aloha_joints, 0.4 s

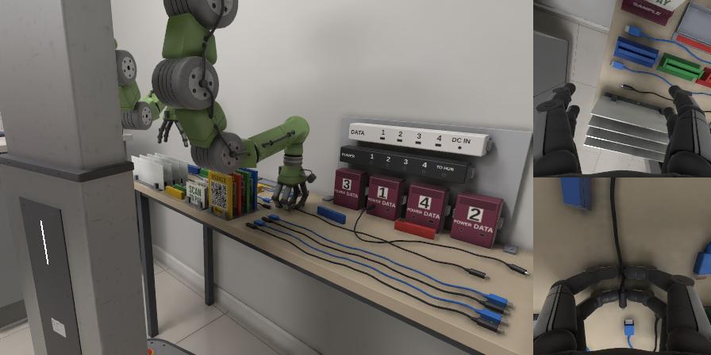R joints 12 -15 32 84 136 126 -39, 419 -268 -3, 0 1 -100, -95 31 0, 7, tips 18 -12 130, 18 11 130, -18 13 131, -18 -12 131. L joints 17 46 -27 101 75 -165 149, 559 342 143, 2 1 -100, 1 -100 -1, 126, tips 18 74 147, 18 -74 147, -18 -74 147, -18 74 147. Torso joints 733. Base. Camera -489 -654 367, 86 45 -26, 47 -88 2
[0.292, 0.804, -0.476, 1.762, 1.309, -2.879, 2.603, 1.00, 0.018, 0.074, 0.147, 0.018, -0.074, 0.147, -0.018, -0.074, 0.147, -0.018, 0.074, 0.147, 0.218, -0.269, 0.564, 1.467, 2.380, 2.200, -0.679, 0.06, 0.018, -0.012, 0.130, 0.018, 0.011, 0.130, -0.018, 0.013, 0.131, -0.018, -0.012, 0.131, 0.733, 0.000, 0.000, 0.000]

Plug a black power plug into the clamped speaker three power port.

[0.291, 0.805, -0.476, 1.761, 1.309, -2.879, 2.603, 1.00, 0.018, 0.074, 0.147, 0.018, -0.074, 0.147, -0.018, -0.074, 0.147, -0.018, 0.074, 0.147, 0.219, -0.267, 0.562, 1.465, 2.381, 2.198, -0.678, 0.00, 0.018, -0.006, 0.131, 0.018, 0.004, 0.131, -0.018, 0.014, 0.130, -0.018, -0.013, 0.130, 0.733, 0.000, 0.000, 0.000]
